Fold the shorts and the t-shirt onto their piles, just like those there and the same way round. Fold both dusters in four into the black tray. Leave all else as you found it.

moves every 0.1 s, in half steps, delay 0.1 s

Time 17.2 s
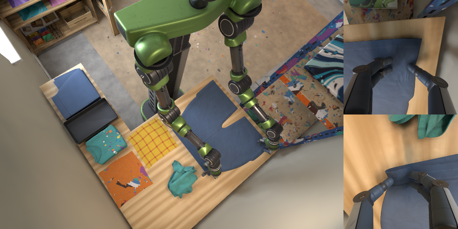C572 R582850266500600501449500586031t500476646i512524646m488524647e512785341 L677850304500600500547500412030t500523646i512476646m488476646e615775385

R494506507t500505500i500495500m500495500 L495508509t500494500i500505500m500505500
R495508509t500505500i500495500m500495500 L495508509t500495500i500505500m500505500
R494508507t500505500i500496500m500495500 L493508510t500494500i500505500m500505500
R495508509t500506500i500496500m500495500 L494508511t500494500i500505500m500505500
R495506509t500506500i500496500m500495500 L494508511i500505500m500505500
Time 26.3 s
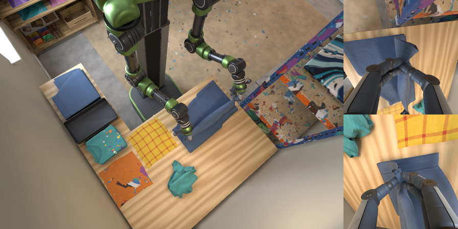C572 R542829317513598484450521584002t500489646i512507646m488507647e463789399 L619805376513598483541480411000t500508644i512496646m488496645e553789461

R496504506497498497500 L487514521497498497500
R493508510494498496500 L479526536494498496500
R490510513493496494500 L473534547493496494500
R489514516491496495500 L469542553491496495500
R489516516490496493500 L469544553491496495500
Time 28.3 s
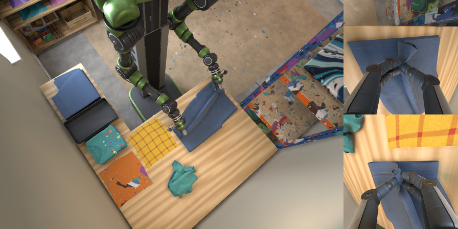C572 R538842324526591467447542574001t500489646i512507646m488507647e448788411 L601838403525591467544459420000t500508644i512496646m488496645e519777495

hold
hold
hold
hold
hold
R498504501 L499504503
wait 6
R499502503502500504500t500527484i500481490m500480489 L499504503503500501500t500478487i500517491m500516492
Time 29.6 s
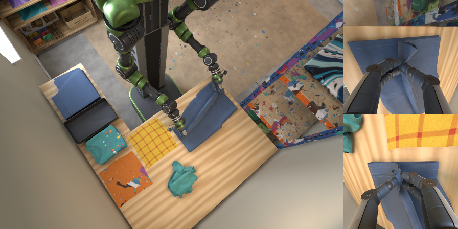C572 R538842324527591467447542574001t500489646i512507646m488507647e448788411 L601838403525591468544459420000t500508644i512496646m488496645e519777495

R497504503504500505500t500514492i500493496m500492495 L497506503503500503500t500490494i500505496m500504497
R498504505508502507500t500488500i500517501m500517501 L496508506507500506500t500515501i500480502m500480502
R496504506510502509500t500473501i500534501m500533501 L494508507510500509500t500531502i500463501m500469502
R496504506511502510500t500469501i500534500m500534500 L495510509513500510500t500533502i500463501m500462501
R494506507513500510500t500474500i500526499m500525499 L493512510513500510500t500526501m500473500
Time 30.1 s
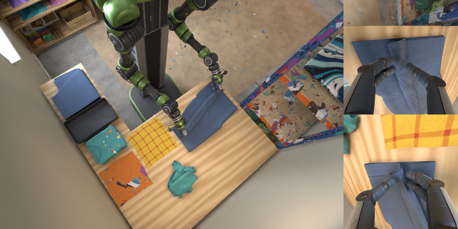C572 R537843325522593471446537576035t500474646i512526648m488526648e449788410 L600839404522593472545464418033t500526646i512475647m488477647e520777494

R494506507513500510500t500487499i500511499m500511499 L493512510513500510500m500486499
R494506507513500510500 L493512510513500510500t500505500i500496500
R494504507513500510500t500499500 L493512510513500510500m500499500
R496506506514500511500 L493512510513500510500
R494506507514502511500 L493512508513500510500
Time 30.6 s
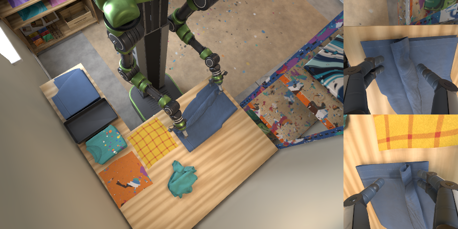C572 R536844327516597480444526579070t500456646i512543646m488543647e452789408 L599841406516597481547475415070t500544646i512457647m488457646e522779493

R494506507514502511500 L493510510513500510500
R495504509513502510500 L493512510513500510500
R496504506513500510500 L493512510512500512500
R494506507513500510500 L493512510511500510500
R494506507513500510500 L493512508511500510500
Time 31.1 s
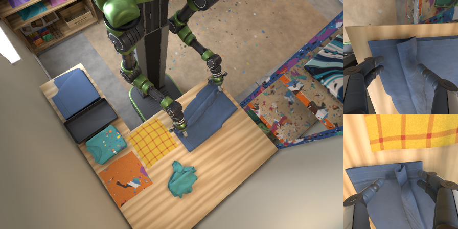C572 R535845328508599489443513581070t500456646i512543647m488543647e455789405 L598844408508599490549487414070t500544646i512457647m488457647e524780491

R494506507514500511500 L491512509513500510500
R494506507512500512500 L493510508513502510500
R496506506510500509500 L494510507510502509500
R498504505508502507500 L496508506510500507500
R497504503 L496506506506500504500
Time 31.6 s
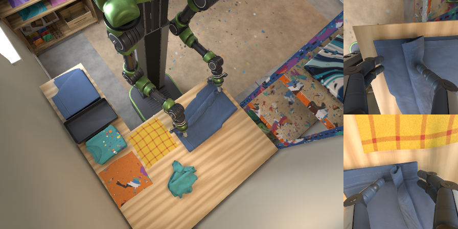C572 R534846330501600498443502582070t500456646i512543647m488543647e458789402 L596846410501600498549498413070t500544646i512457647m488457647e527782488

hold
hold
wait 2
R496500506502500499500 L497502503501500502500
R493500510 L493502510503500503500
R488500516503500501500 L489500516505502506500
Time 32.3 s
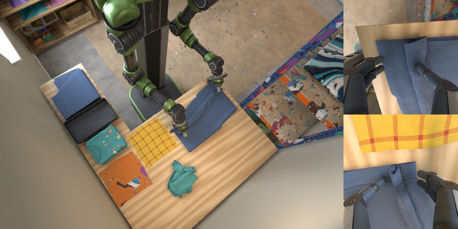C572 R533846330499600500443500582070t500456646i512543647m488543647e459789402 L596846411500600501549501413070t500544646i512457647m488457647e528782488

R485500520503500503500 L484498523508502507500
R483500525505502502500 L483498525509502509500
R483500525505502502500 L481498526510502509500
R483500525505502502500 L481498526510502509500
R483500525506500504500 L480498524510502509500
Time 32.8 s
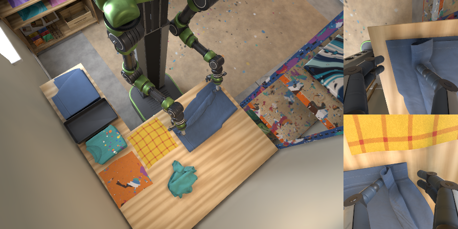C572 R530846334498600503444497583070t500456646i512543647m488543647e457789404 L593845415494600506547508412070t500544646i512457647m488457647e527782488

R483500525506500504500 L480498524510500509500
R483500525506500504500 L480498524510500509500
R482500523504500505500 L481496526510500509500
R482498523504500505500 L481496526510500509500
R481500526504500505500 L483496525510500509500
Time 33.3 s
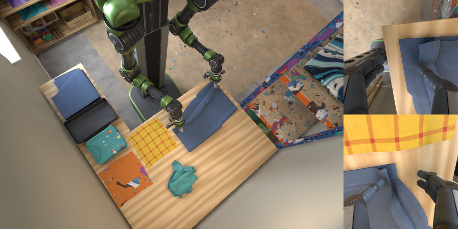C572 R527845339495600507444492583070t500456646i512543647m488543647e454789406 L588844420488598514546518413070t500544646i512457647m488457647e526782488

R481498526 L482498523512500508500
R483500525505500502500 L482498523512500508500
R482500523506500504500 L480498524510500509500
R484500523 L483498521508500507500
R488500516 L488498516507500506500
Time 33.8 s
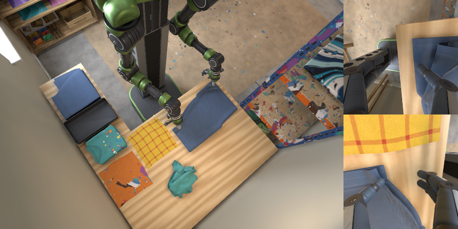C572 R523845345493599510444487582070t500456646i512543647m488543647e451788408 L585844426483596522545527415070t500544646i512457647m488457647e525781489

hold
hold
hold
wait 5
R499498503 L498498501
R499484503e502484499 L498486501e500484500
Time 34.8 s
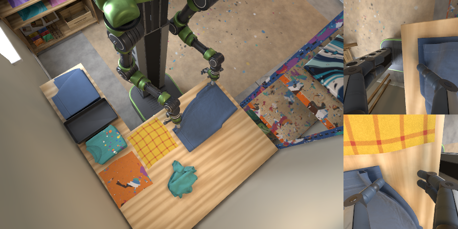C572 R522845346492599511444487582070t500456646i512543647m488543647e450788409 L583843427481595524544530416070t500544646i512457647m488457647e525781489

R498466501e502466499 L498468501e500466500
R500448500e502450499 L499450503e500450500
R500440500e502446499 L499440503e500446500
R498440501e502446499 L499440503e500446500
R498448501e502448499 L500448500e500448500
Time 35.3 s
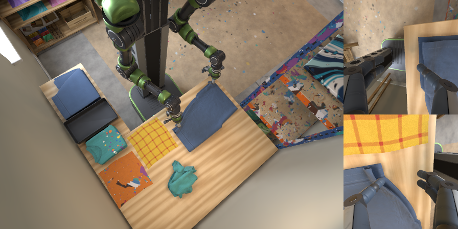C572 R522837346492599511445486582070t500456646i512543647m488543647e450782409 L583836427481595524544530416070t500544646i512457647m488457647e525775489

R498462501e502450499 L500462500e502450499
hold
hold
hold
hold
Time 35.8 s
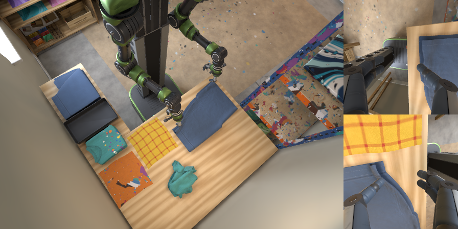C572 R522830346492599511444486582070t500456646i512543647m488543647e450773409 L583828427481595524544530416070t500544646i512457647m488457647e525766489

hold
hold
B499501498
B498507492
B495515481
B492525469
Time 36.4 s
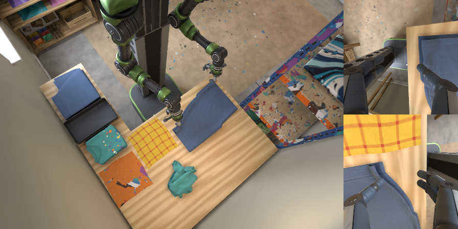C572 R521830347492599511446486583070t500456646i512543647m488543647e450773410 L584828427481595524543530415070t500544646i512457647m488457647e526766490

R505500506 B490534457
B488543447
B486551438
B484556431
B484561425
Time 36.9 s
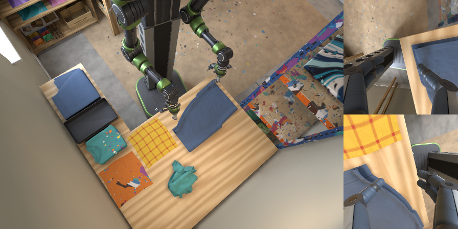C572 R517830360494599512461487591070t500456646i512543647m488543647e457773432 L593828428486595527527530409070t500544646i512457647m488457647e544766498

B483564420
B483567417
B483568416
B483567417
L502504499 B483564420
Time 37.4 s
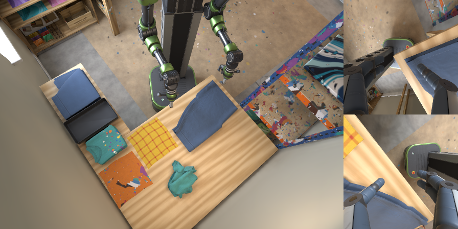C572 R516830382498599513489487598070t500456646i512543647m488543647e479773467 L608828425494595530500530405070t500544646i512457647m488457647e581766506

B484561425
B485556431
B486550438
B488542446
B490535456
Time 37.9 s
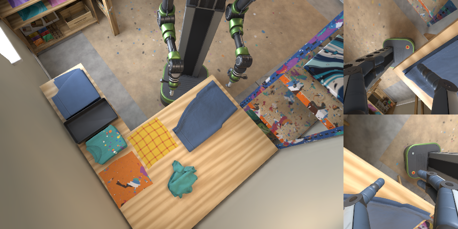C572 R521829400501599513514487598070t500456646i512543647m488543647e506773493 L620828419502595531476530408070t500544646i512457647m488457647e615766505

B492525468
R496504500502500499500 B495516480
hold
hold
hold
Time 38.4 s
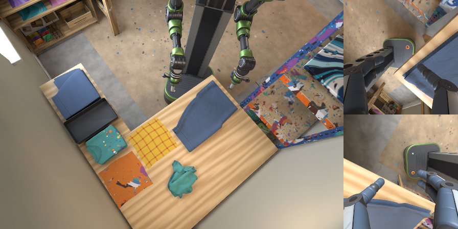C572 R523830406502599514522486597070t500456646i512543647m488543647e519773501 L624828416504595530469530410070t500544646i512457647m488457647e629766501

hold
hold
hold
R513500494498504501500t500504500i500496500m500496500 L499502483496504502500t500496500i500504500m500504500
R520502487496506502500i500497500m500497500 L491502460495506502500i500505500m500505500
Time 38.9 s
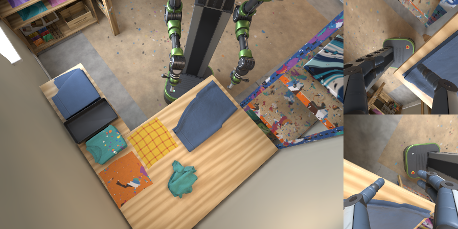C572 R522830406503599514522486597070t500456646i512543647m488543647e519773501 L623828416504595530469530410070t500544646i512457647m488457647e628766501

R532502475495512502500t500513498i500490499m500490499 L482504429488512503500t500496500
R544504467495516502500t500503500i500498500m500498500 L476506408485516505500t500494499i500505500m500505500
R553502461492520501500t500512498i500490499m500490499 L472508394483520506500t500499500i500501500m500501500
R557504461492522501500t500496500i500502500m500502500 L472506388481522506500
R559502460490522502500t500496500 L472506388479522507500t500501500
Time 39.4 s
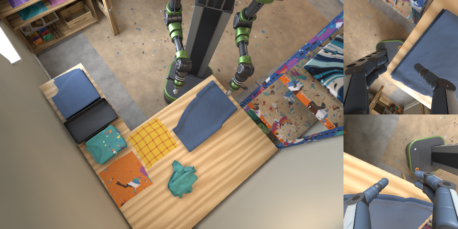C572 R530830399502599510532490594050t500467645i512534646m488534646e518774496 L619829400504598521459521411059t500538646i512462647m488463647e629770491

R561504464491524504500i500504501 L470508389479522507500
R561504466489524505500t500497501 L471510390477524508500
R564506467489526505500 L469510391477526508500
R567508468490526502500 L467512392479526507500
R570510466492528501500 L464512391483526506500
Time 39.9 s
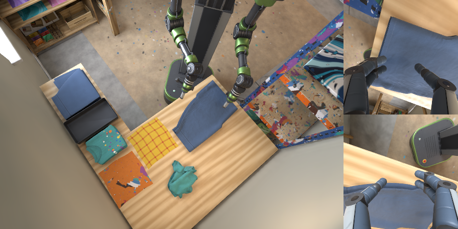C572 R543831391500600502548498588060t500461646i512538647m488538646e520774487 L613831376502600506443506418060t500539646i512462647m488462647e628774474

R571512468496530500500 L464516389489526505500
R575516471498534501500 L462518390495526502500
R578520474500536500500 L460520391498526501500
R581526479500536500500 L460522395498528501500
R572526485500534500500 L464522415498526501500
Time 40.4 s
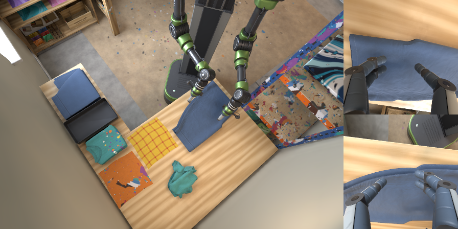C572 R559834385500600500567500574060t500461646i512538647m488538646e527773474 L605834352500600501428501430060t500539645i512462647m488462647e626774452

R558522492500528500500 L472518438498520501500
R536514497 L483512466498512501500
hold
hold
hold
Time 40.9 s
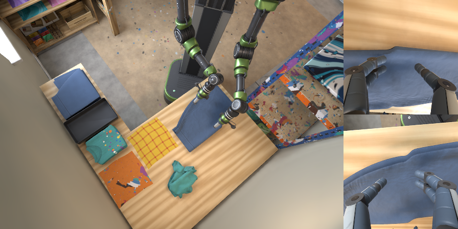C572 R568837383499600500578501563060t500461646i512538647m488538646e534770465 L600837341500600500421500439060t500539645i512462647m488462647e624771437

hold
hold
hold
hold
R498500501
hold
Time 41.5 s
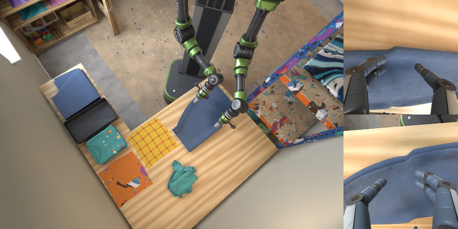C572 R568837383500600500577500563060t500461646i512538647m488538646e534770465 L600837341500600500421500439060t500539645i512462647m488462647e624771437

hold
R498518501 L495518504
R496536502 L494534505
R496550500499502498500 L490548507501500497500
R496550500 L490548507
R498536501 L494534505
hold
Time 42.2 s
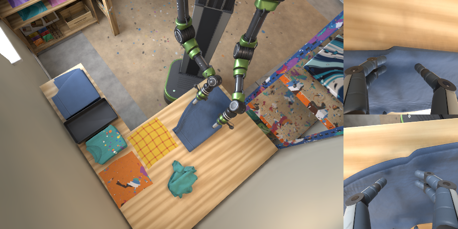C572 R568844382500600500578500563060t500461646i512538647m488538646e535770464 L599844342500600500421501439060t500539645i512462647m488462647e624770436

L499506503
R499502503
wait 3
L498500501
hold
L496500502
hold
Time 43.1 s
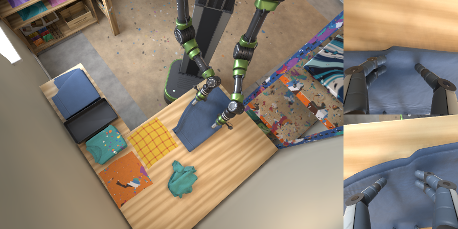C572 R568846382500600500578500563060t500461646i512538647m488538646e535770464 L599846342501600500421501439060t500539645i512462647m488462647e624770436

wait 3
R498504501 L501504502
R498506501 L501506502
R500508500 L500508500
R501510502 L498508501
R501510502 L498510501
